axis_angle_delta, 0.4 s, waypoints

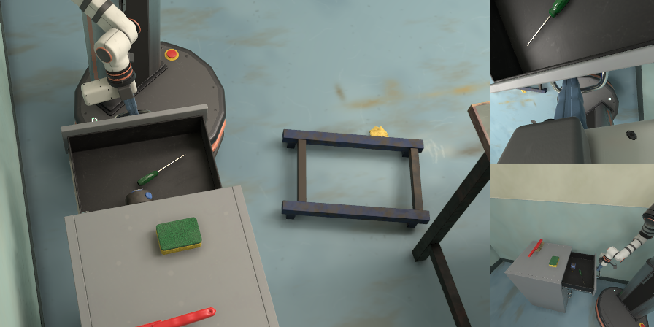R 213 -280 88, 37 -6 -93, -54 -83 -16, 0. Camera 1008 -1023 1834, -25 42 -87, 75 65 10

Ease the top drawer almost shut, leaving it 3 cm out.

position: 4.7 -3.9 0.0; rotation: 0.86 0.50 -0.05 1.8
